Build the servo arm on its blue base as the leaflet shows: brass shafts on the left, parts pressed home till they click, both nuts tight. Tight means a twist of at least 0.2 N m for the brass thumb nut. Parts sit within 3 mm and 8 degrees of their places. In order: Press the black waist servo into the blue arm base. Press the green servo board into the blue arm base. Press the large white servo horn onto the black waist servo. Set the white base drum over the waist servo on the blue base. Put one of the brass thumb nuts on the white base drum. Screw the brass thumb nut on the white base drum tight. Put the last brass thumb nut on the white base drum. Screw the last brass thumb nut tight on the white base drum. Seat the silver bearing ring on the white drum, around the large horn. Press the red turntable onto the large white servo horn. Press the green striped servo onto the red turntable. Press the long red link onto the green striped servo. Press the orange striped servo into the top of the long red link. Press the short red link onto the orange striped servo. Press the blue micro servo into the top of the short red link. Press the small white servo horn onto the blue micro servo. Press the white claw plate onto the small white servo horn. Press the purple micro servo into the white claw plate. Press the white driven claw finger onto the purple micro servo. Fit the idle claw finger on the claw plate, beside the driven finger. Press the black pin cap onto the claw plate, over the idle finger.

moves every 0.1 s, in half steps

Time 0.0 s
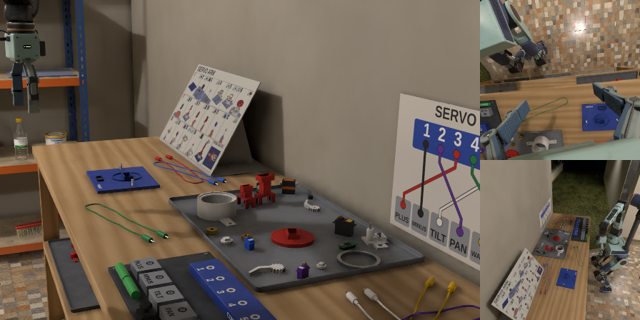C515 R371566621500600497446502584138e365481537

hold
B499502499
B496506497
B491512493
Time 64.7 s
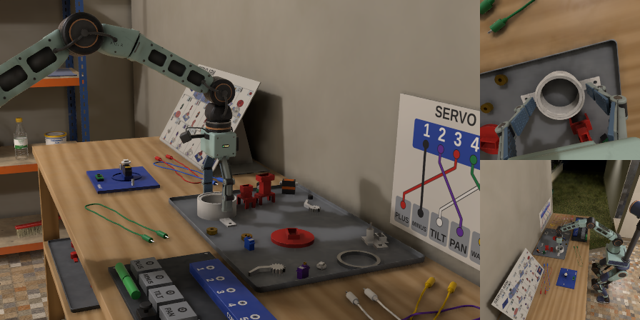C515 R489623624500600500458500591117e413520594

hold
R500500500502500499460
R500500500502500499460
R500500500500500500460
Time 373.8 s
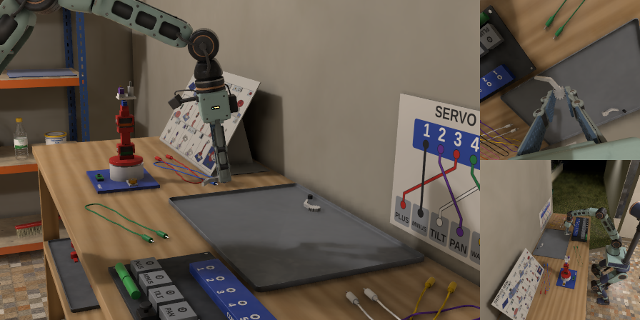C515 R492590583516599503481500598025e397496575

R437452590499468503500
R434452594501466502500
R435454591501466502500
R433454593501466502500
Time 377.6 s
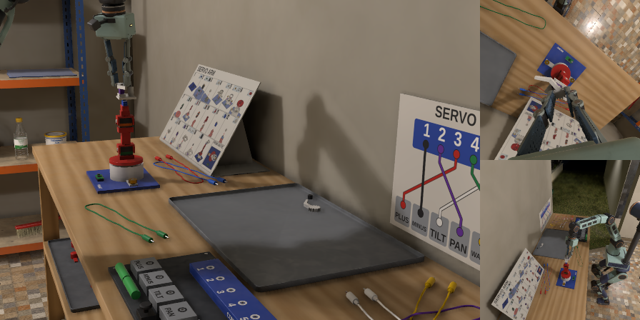C515 R416555689504599515404500528025e373492601

hold
R498510501e491498501
R498520501
R499528498
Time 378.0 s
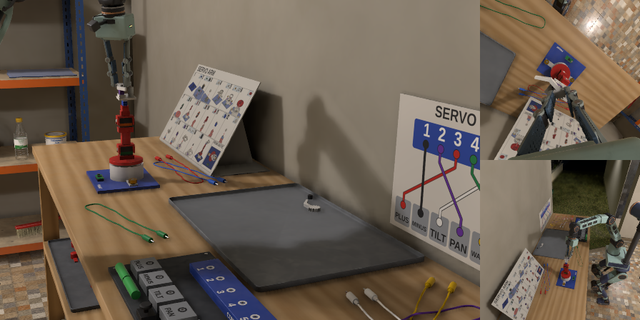C515 R416556689504599516404500527025e372492601

R503530501
R502528503
R502524503
R502512503
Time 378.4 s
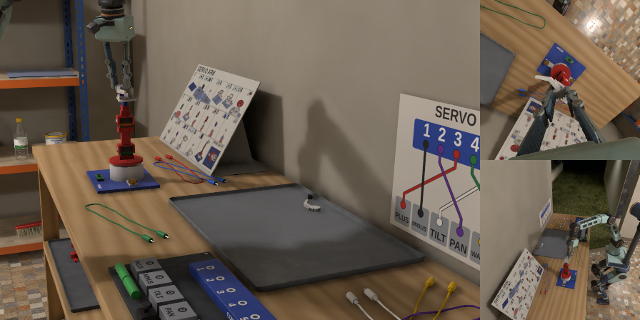C515 R416557689504599516404500527025e372492600

R500500504
R502494506
R502490503
R501490502
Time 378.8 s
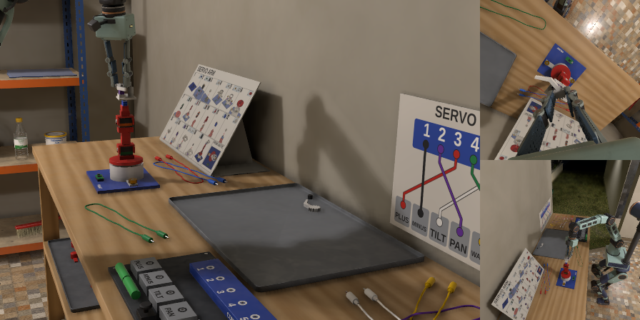C515 R416555689504599514404500527025e373492602

hold
hold
hold
R499500498500500500500
hold
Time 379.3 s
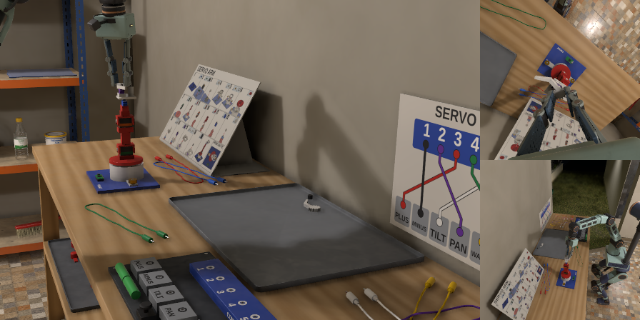C515 R416555689504599514404500527025e373492602

hold
hold
R500500500500500500510
hold
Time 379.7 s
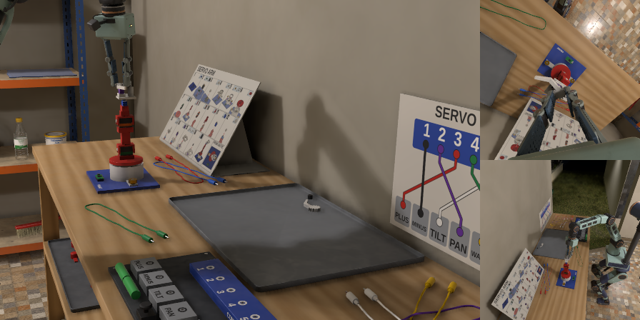C515 R416555689504599514404500527028e373492602

hold
R500500500
R502498499
R504482495
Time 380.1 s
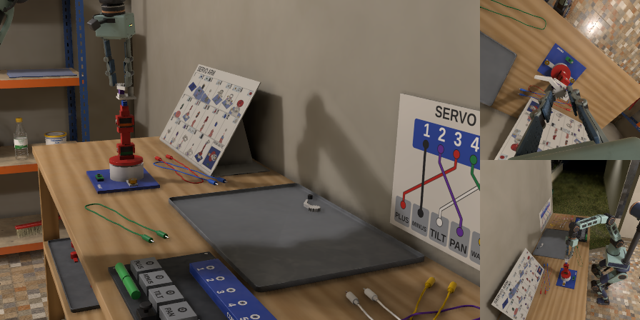C515 R416555689504599514404500527035e373492602

R508460490502500499500
R528460470500496500500
R555476446495490503500
R580500428490480504500
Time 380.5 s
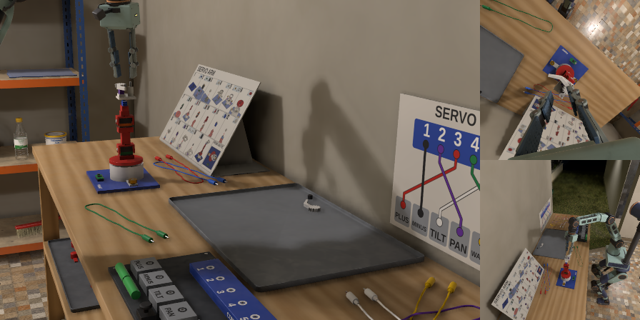C515 R422548683503599513403500524035e375492599

R590516421485470502503
R595526422481464503503
R600532429479462501500
R605540430478458500500
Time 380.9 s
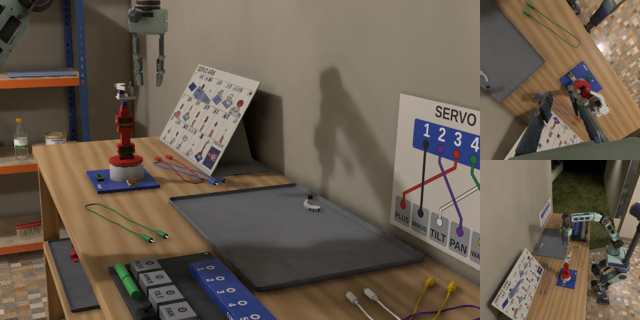C515 R443553666500600501400500499038e386498600

R603542434476456496505
R605544438475454495500
R608546443476452492508
R607548448476452489500
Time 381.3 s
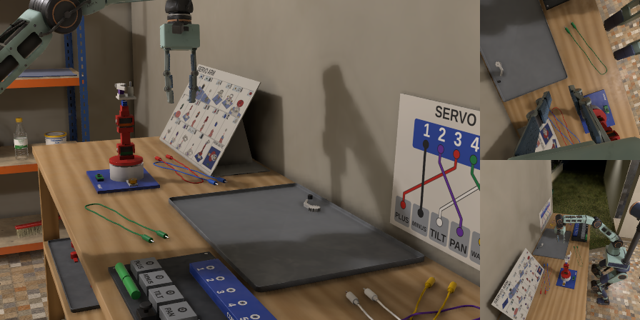C515 R466562652505599485406499465046e399510605

R607550453477450486500
R611552458478448483500
R613552461479448482500
R613554465483450480500
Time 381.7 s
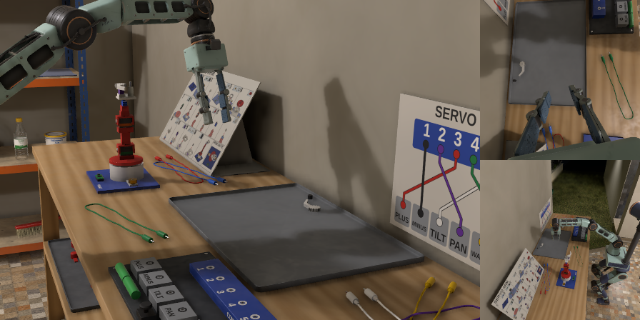C515 R490573642523594473426499433046e406518606

R612556471484450479500
R613558475486450478500
R613560480489452476500
R614564482491454475500
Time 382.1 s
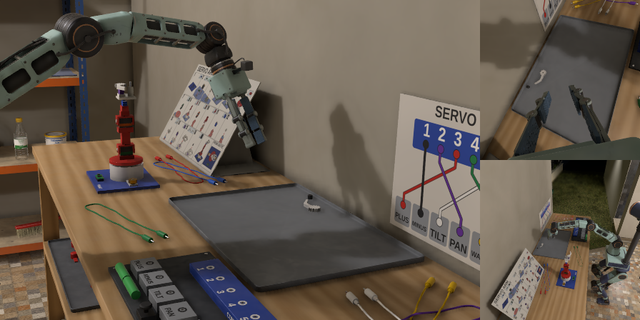C515 R514586636545586475454499411046e411522603

R611564488495456477500
R610570494496458479500
R606572499498460478500
R592574503500466481500
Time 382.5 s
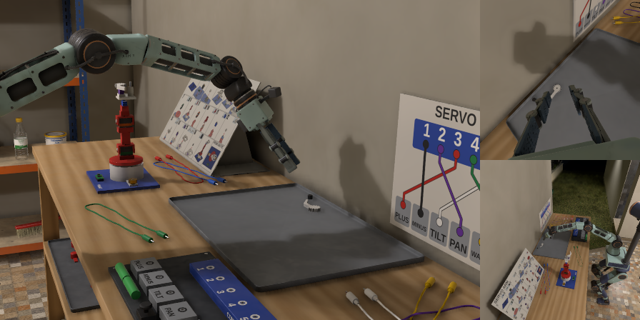C515 R538601633563577487482499402046e419531599

R580574506502474485500
R556562507502484489500
R531552508
R514534507
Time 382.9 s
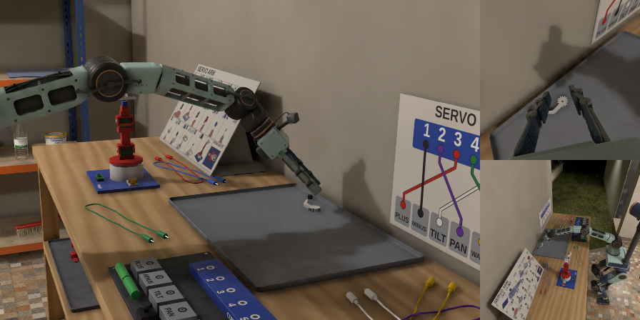C515 R550615633569572496494499400046e426546597

R504522507
R500510504
hold
R500502500
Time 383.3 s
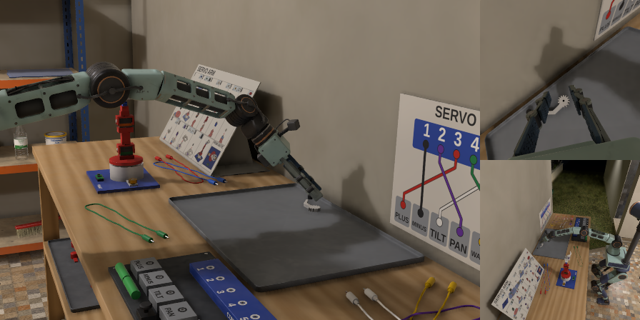C515 R551618634569572496494500400046e426548598

hold
hold
R500510500
R499524498
R497534499
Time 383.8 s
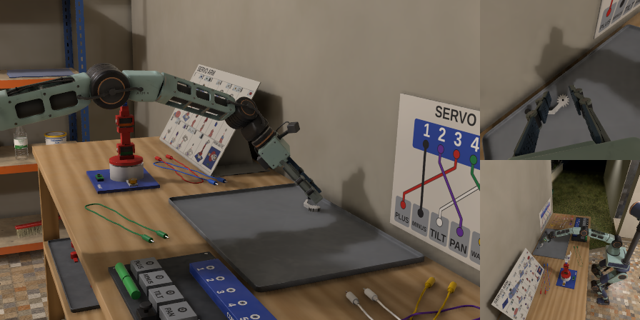C515 R551621634569572496494500400046e426549598

R498532501
R500524500
R502518499
hold
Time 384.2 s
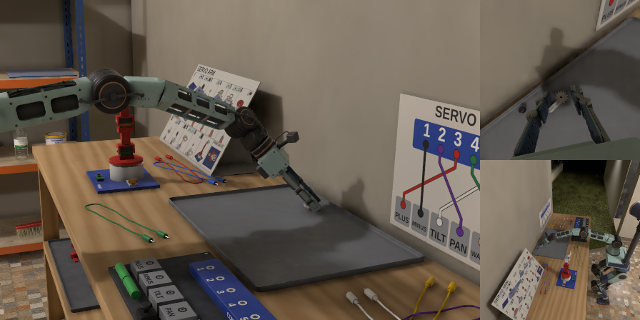C515 R551626634569572496494500400046e427552599

hold
R500502500
R500502500500500500460
R500502500498500501460
R500502500498500501460
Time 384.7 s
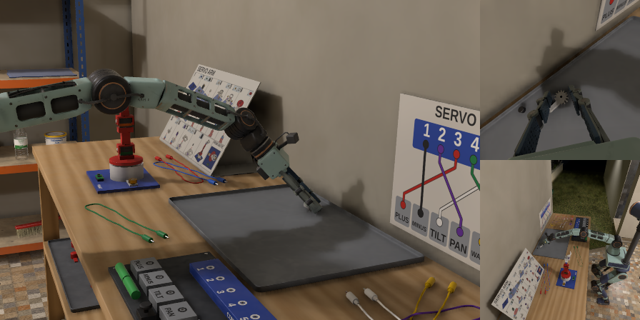C515 R551626634569572496495500400038e427552599

R500502500500500500462
hold
hold
hold
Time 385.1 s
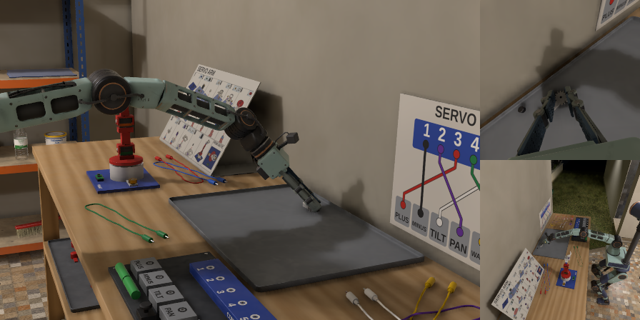C515 R551626634570572496495500400025e427552599

hold
R499480498
R495456496
R484432486501500502500
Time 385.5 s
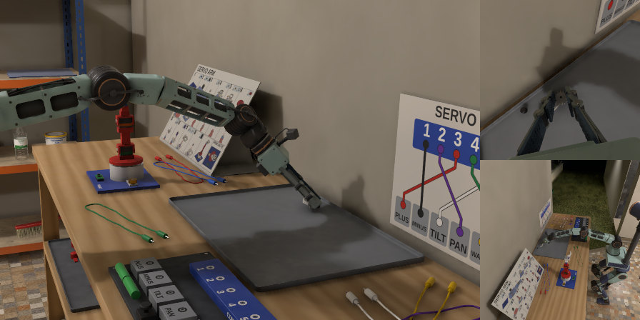C515 R550622634570572496495500400025e426549598

R468426476500500507500
R446420463501500516500
R425424460502500525500
R405432463501500535500
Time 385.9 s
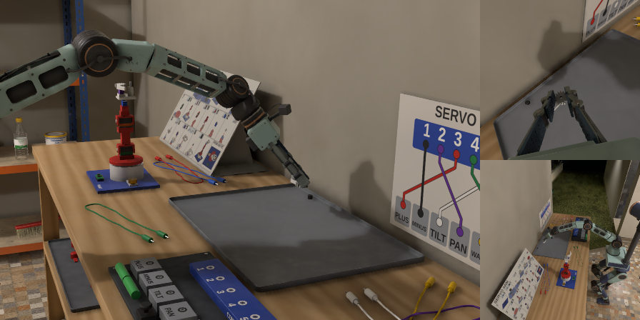C515 R540606627563578497495500400025e421527590

R393444474501500539500
R385460488502500529500
R383476503
R385498521497502492500
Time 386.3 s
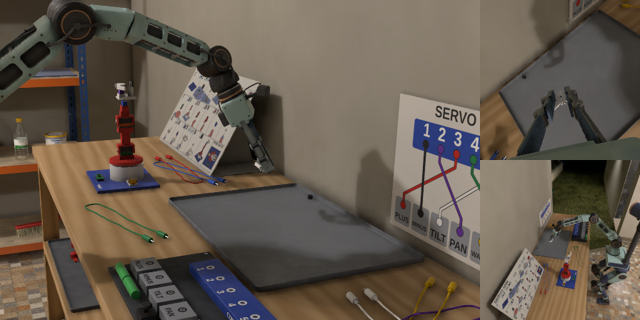C515 R516597624548588499495501400025e410509582

R396520531497502476500
R416544535496500472500
R434560535497500473500
R451570534499502479500
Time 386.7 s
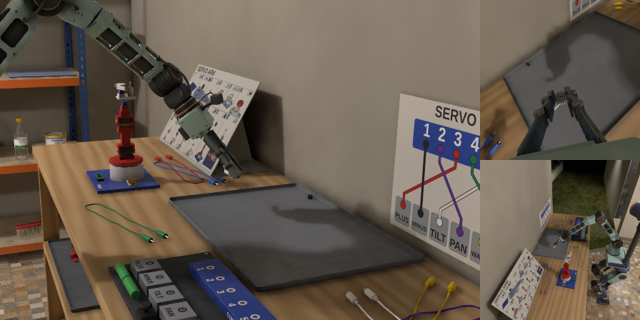C515 R497605631564577497495500400025e393500595

R463578528500502486500
R479576518499500491500
R491562508
R495542503
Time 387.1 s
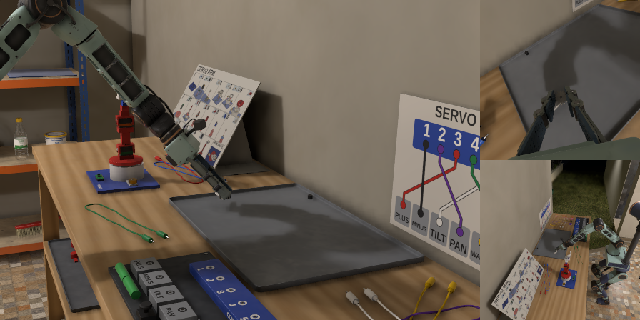C515 R492621635569572496495500400025e388507613

R499528498
R500516500
hold
hold
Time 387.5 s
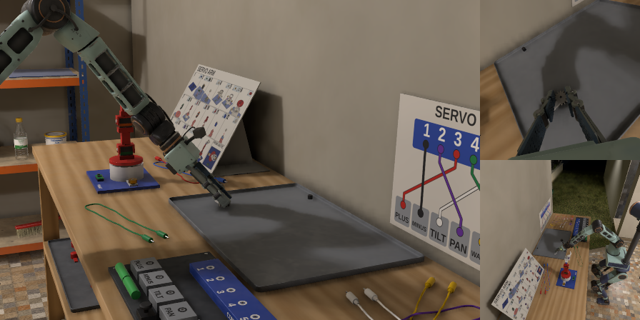C515 R492625635569572496495500400025e388510615

R500500500
hold
R500502500
R500506500
R500508500
R500508500
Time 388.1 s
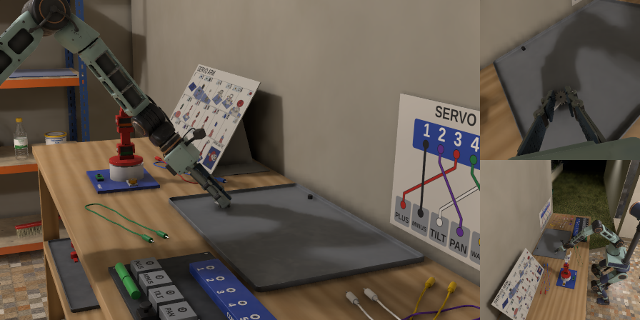C515 R492626635569572496495500400025e389510616

R500506500
R500506500
R500506500
R500506500
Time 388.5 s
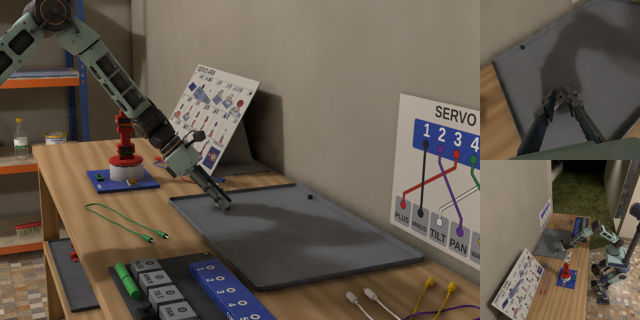C515 R492627635569572496495500400025e389511617

hold
R500500500
hold
hold
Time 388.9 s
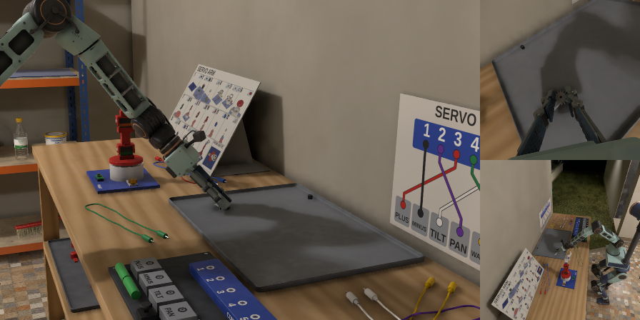C515 R492627635569572496495500400025e389511617

hold
hold
hold
R500500500500500500513
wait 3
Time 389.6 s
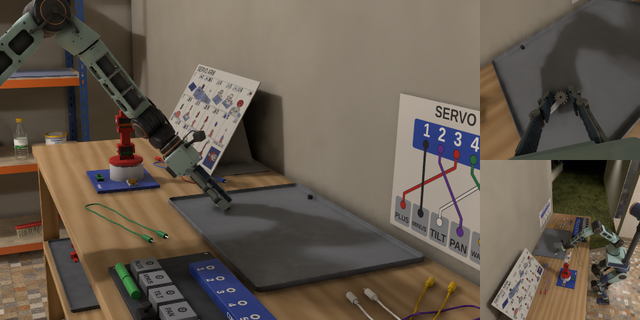C515 R492627635569572497495500400038e389511617

R500496500500502500500
R501484502501506502500
R501476502500514504500
R500482500500530512500
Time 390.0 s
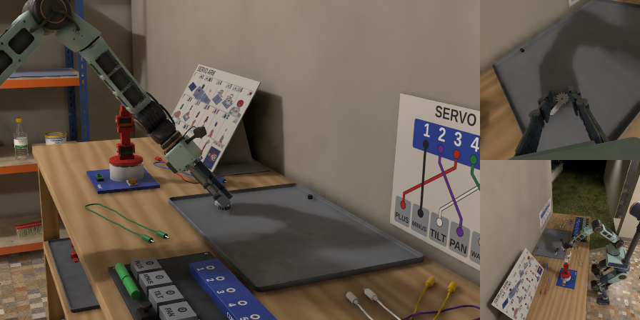C515 R492624635568573493489500401038e390509614

R497492499503544519503
R496496500508552523500
R495496503511556524509
R495496503512558523500
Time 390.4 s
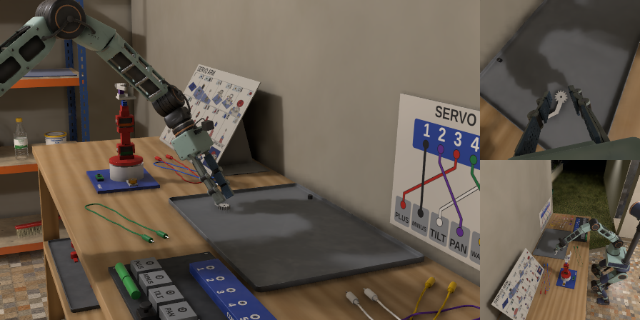C515 R491622636549583475454501411047e400514608

R495496503514558522515
R497496502517558520500
R498498504518558517517
R498498504519560514500
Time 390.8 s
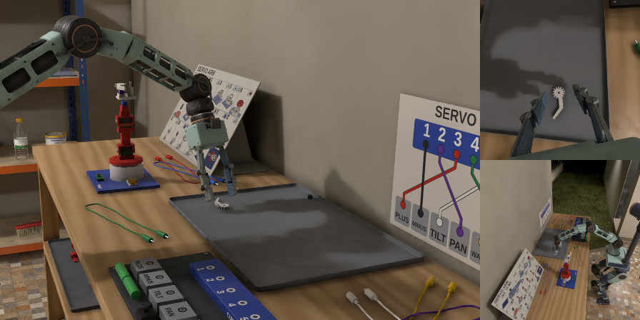C515 R490621636523593470421500439067e409524608

R499498506522560512516
R499496506523560509500
R499496506522560505513
R499496506521562503500
